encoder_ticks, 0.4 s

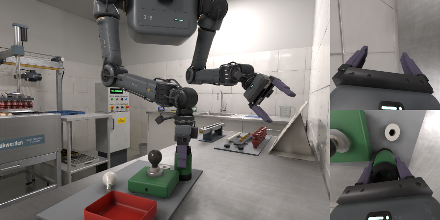R joints 1 -2 -43 79 5 -81 -29, 326 25 68, -1 0 -100, -93 37 0, 58. L joints -31 -6 9 123 -2 -37 99, 415 300 253, 81 11 -58, -54 -26 -80, 94. Torso joints 740. Base. Camera 957 -157 282, -98 18 -7, 18 98 1
2060,2024,1553,2943,2099,1126,1715,58,1692,1977,2145,3448,2027,1630,3179,94,740,0,0,2048

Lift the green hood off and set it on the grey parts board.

2058,2026,1555,2942,2095,1134,1711,74,1692,1977,2144,3449,2027,1629,3179,94,740,0,0,2048
